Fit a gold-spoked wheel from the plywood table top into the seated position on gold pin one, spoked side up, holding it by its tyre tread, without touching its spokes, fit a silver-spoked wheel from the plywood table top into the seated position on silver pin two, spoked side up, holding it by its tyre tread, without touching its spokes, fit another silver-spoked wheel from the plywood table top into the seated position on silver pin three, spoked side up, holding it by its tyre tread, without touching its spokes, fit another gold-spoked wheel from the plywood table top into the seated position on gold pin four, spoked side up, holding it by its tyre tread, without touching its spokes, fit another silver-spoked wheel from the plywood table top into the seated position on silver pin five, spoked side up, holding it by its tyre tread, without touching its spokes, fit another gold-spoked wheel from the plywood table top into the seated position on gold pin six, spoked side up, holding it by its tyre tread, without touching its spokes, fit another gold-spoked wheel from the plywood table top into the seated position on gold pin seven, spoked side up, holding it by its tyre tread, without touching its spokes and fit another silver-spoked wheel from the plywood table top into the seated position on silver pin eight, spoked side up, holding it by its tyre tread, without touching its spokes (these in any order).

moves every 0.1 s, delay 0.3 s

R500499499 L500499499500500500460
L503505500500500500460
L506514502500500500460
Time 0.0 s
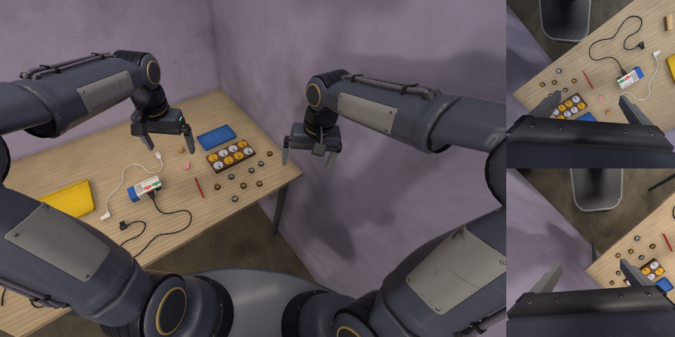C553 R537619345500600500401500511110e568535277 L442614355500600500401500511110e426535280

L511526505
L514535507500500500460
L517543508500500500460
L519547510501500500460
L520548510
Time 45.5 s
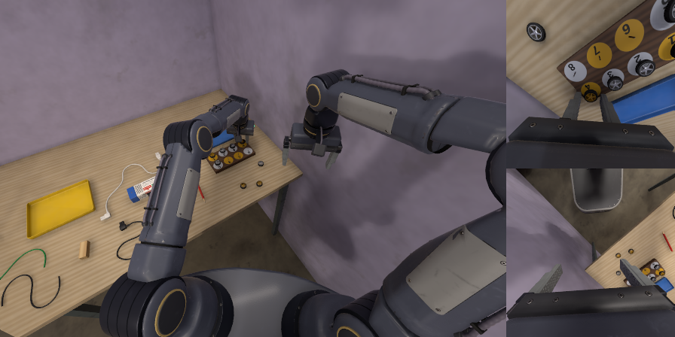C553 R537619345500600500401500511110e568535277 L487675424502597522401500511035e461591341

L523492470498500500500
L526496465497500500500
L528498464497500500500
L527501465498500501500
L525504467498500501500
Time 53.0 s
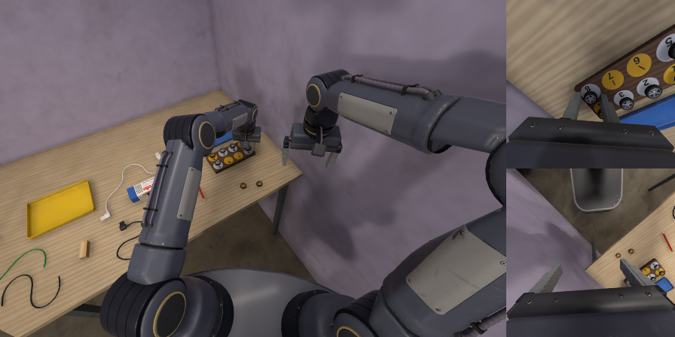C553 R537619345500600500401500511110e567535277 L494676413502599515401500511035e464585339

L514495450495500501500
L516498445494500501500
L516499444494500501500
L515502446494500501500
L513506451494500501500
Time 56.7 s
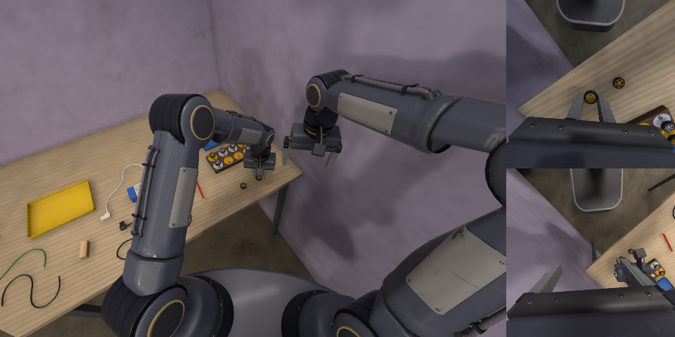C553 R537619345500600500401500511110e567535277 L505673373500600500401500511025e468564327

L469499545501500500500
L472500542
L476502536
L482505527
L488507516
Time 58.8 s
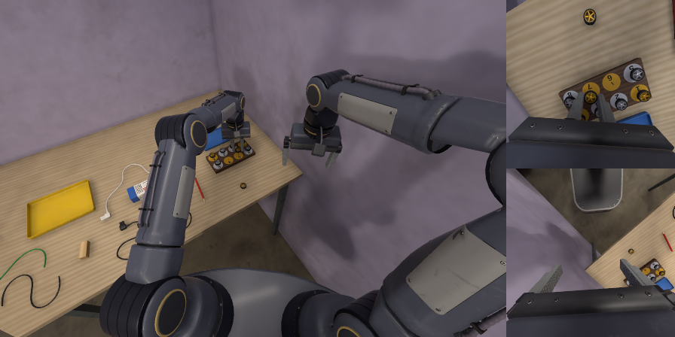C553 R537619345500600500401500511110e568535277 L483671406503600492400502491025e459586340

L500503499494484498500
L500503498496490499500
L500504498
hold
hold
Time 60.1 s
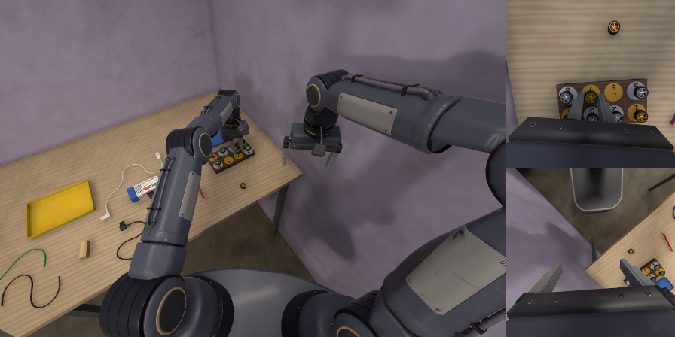C553 R537619345500600500401500511110e568535277 L483674406510598481409502460025e460598343

L500503499
L500503499
L500502498
L500502498
hold
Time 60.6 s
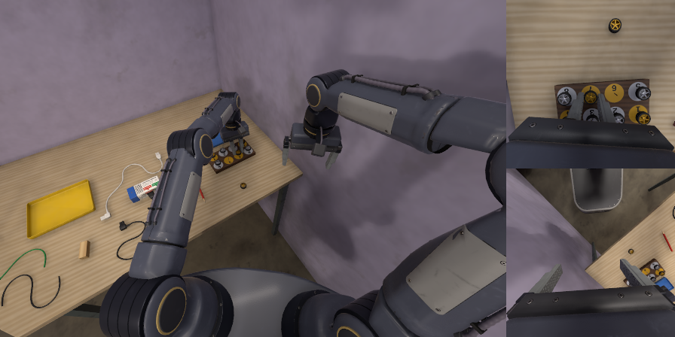C553 R537619345500600500401500511110e568535277 L483676406510598481409501460025e460600343

hold
L500499499
hold
hold
hold
L500499498500500500510
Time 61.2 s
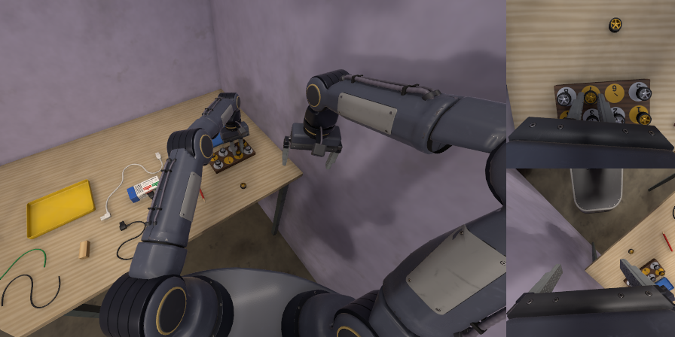C553 R537619345500600500401500511110e568535277 L483676406510598481409501460025e460600343

hold
hold
hold
L499497499
L499491499
L500485495501502500500
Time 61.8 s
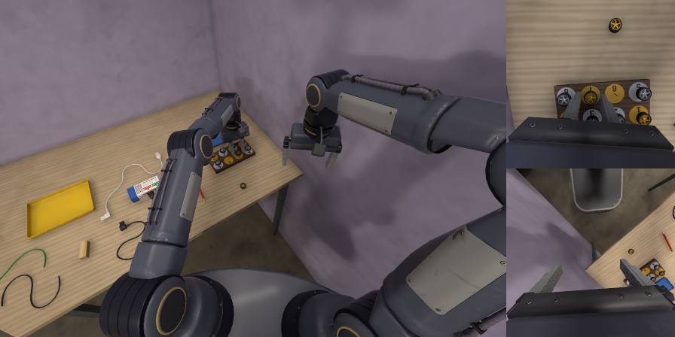C553 R537619345500600500401500511110e568535277 L483676406510598480409501460035e460600343

L503483485503506501500
L505485474504510501500
L506490463506514501500
L507495456507516501500
L507498451507517502500
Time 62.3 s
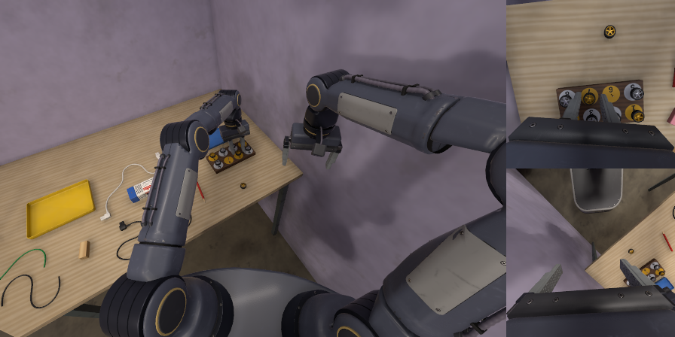C553 R537619345500600500401500511110e568535277 L484671402508598483406502465035e459592341

L508500450507518502500
L508503452507519502500
L507506456506518502500
L505511468505513501500
L502515482503507500500
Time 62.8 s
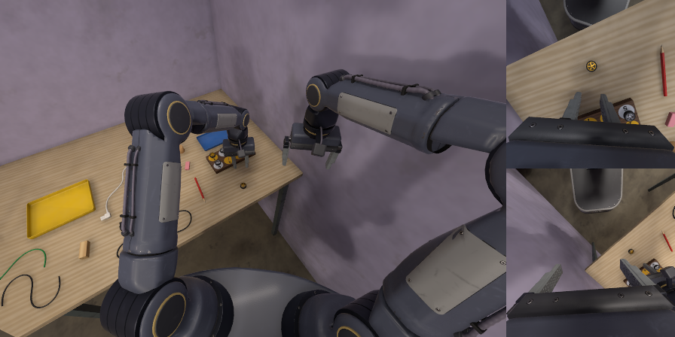C553 R537619345500600500401500511110e568535277 L488670380502600494400502494035e456566330

L501516492501503500500
L500515497
L500511498
L499507499
L500503499
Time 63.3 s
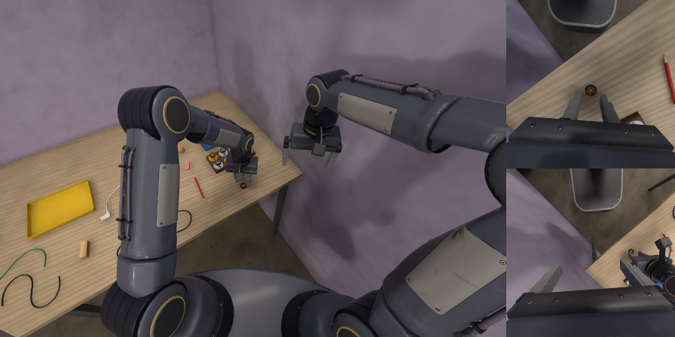C553 R537619345500600500401500511110e568535277 L490676369500600500401500511035e458560325

hold
hold
hold
L499507499
L500513500
L500512500
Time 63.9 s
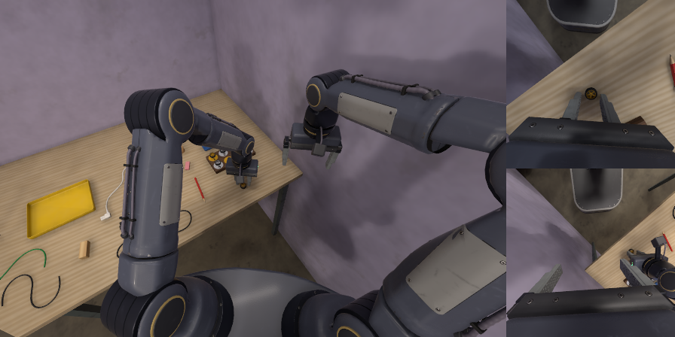C553 R537619345500600500401500511110e568535277 L490679368500600500401500511035e459562327

L500505500
L499502499
hold
hold
L500499499500500500488
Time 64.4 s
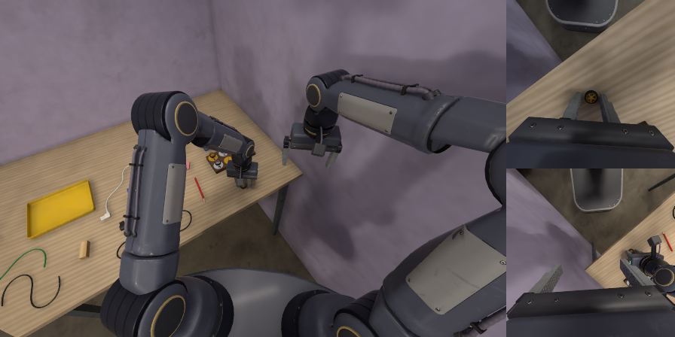C553 R537619345500600500401500511110e567535277 L490684369500600500401500511035e460564328

hold
hold
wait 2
L500499499500500500496
hold
hold
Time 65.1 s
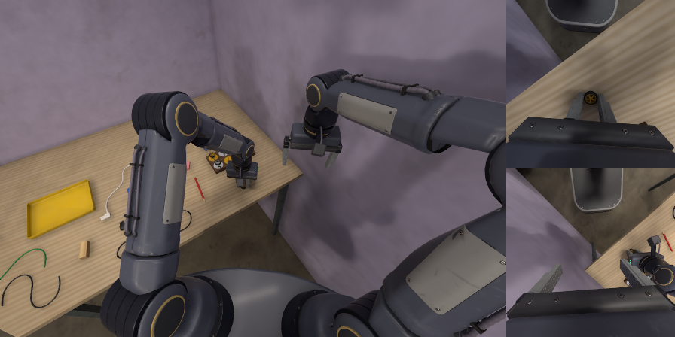C553 R537619345500600500401500511110e568535277 L490684369500600500401500511027e460564329

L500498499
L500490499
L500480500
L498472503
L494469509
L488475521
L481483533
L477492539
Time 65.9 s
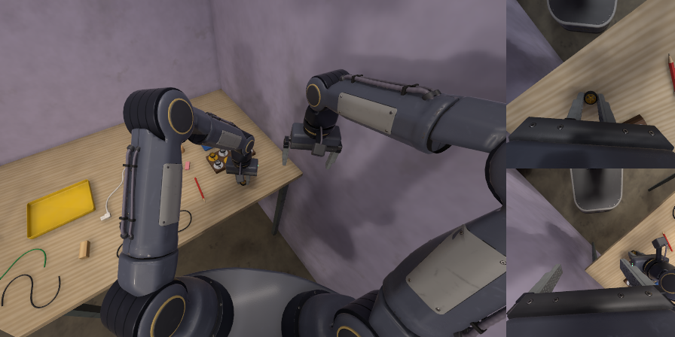C553 R537619345500600500401500511110e567535277 L490677369500600500401500511025e458561326

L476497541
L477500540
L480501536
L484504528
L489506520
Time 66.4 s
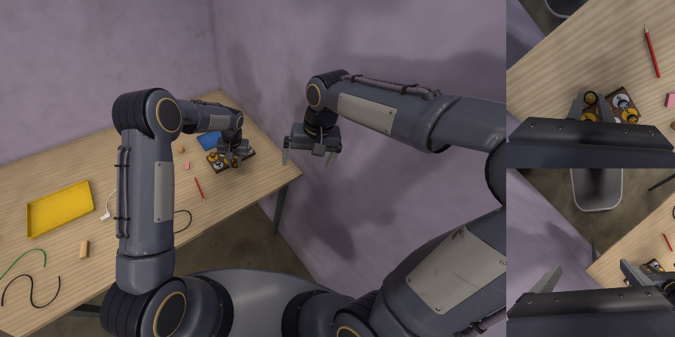C553 R537619345500600500401500511110e568535277 L480669386500600499401500511025e452564329

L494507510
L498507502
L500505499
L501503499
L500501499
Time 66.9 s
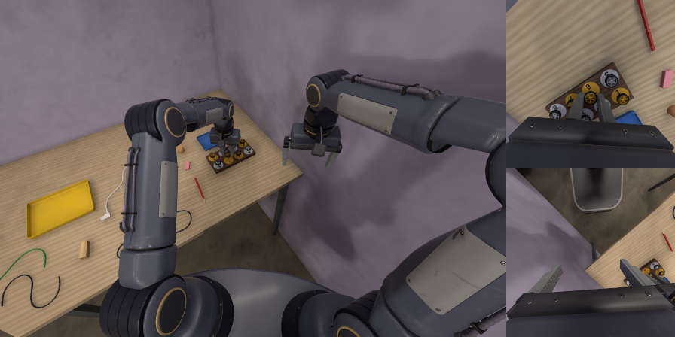C553 R537619345500600500401500511110e568535277 L473672399500600499401500511025e450574335

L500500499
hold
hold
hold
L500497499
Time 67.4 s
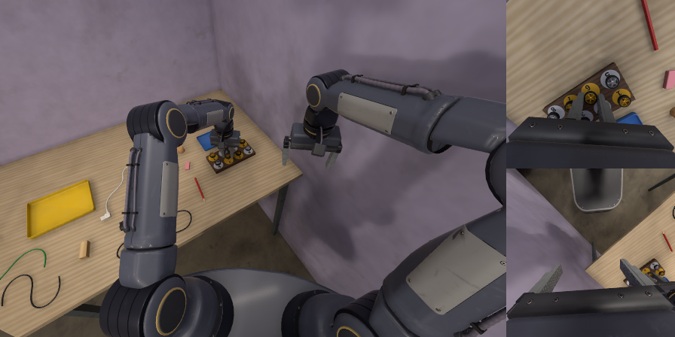C553 R537619345500600500401500511110e568535277 L473674399500600500401500511025e451575335

L500495499499500500500
L500493499492500501500
L500494499486500502500
L500499498487500502500
L500503498493500501500
L500505498497500500500
L500504499
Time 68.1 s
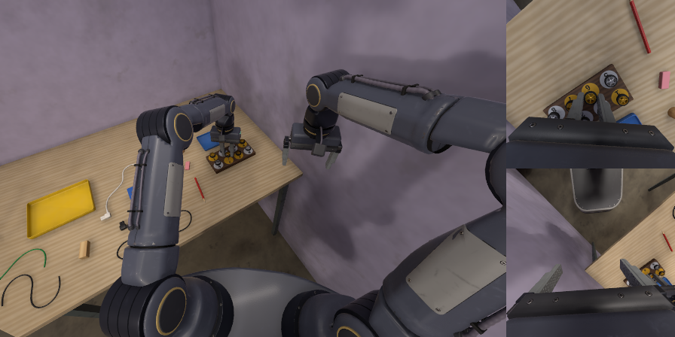C553 R537619345500600500401500511110e568535277 L473671399499599487401500511025e452580338

hold
hold
hold
hold
hold
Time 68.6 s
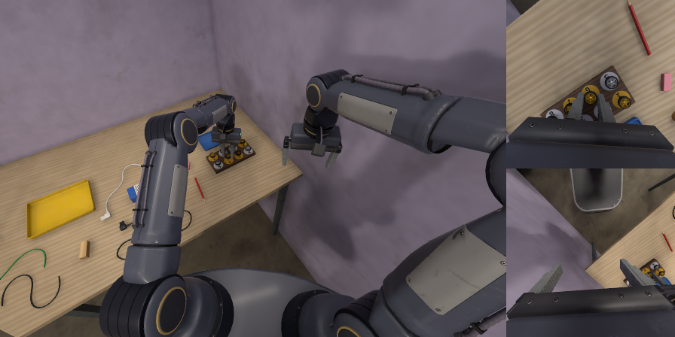C553 R537619345500600500401500511110e568535277 L473673399498598483401500511025e454585340

L500500499
L500502499
L500503499
L500503499
L500502499
L500503499
L500503499
L500503499
